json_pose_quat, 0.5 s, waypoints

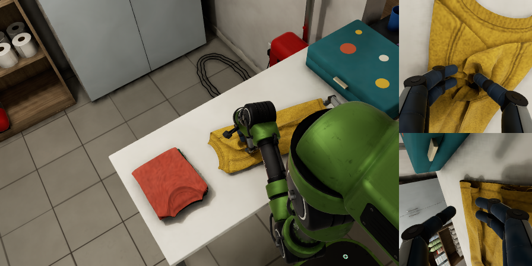R 459 -195 67, 80 -18 -58, -55 17 -82, 30, tips 0 -24 145, 12 24 147, -12 23 147. L 522 88 40, -1 0 -100, 100 -1 -1, 25, tips 0 21 145, 12 -20 146, -12 -21 146. Base. Camera -92 488 1136, 55 -22 -81, -51 -85 -12
{"right": {"position": [0.459, -0.195, 0.067], "rotation": [0.294, -0.539, 0.705, -0.354], "gripper": 0.030, "thumb": [0.000, -0.024, 0.145], "index": [0.012, 0.024, 0.147], "middle": [-0.012, 0.023, 0.147]}, "left": {"position": [0.522, 0.088, 0.040], "rotation": [0.003, -0.712, -0.702, 0.001], "gripper": 0.025, "thumb": [0.000, 0.021, 0.145], "index": [0.012, -0.020, 0.146], "middle": [-0.012, -0.021, 0.146]}, "base": [0.000, 0.000, 0.000]}

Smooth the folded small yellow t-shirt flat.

{"right": {"gripper": 0.031, "thumb": [0.000, -0.024, 0.146], "index": [0.012, 0.023, 0.147], "middle": [-0.012, 0.024, 0.147]}, "left": {"position": [0.522, 0.088, 0.027], "thumb": [0.000, 0.022, 0.145], "index": [0.012, -0.021, 0.146]}}
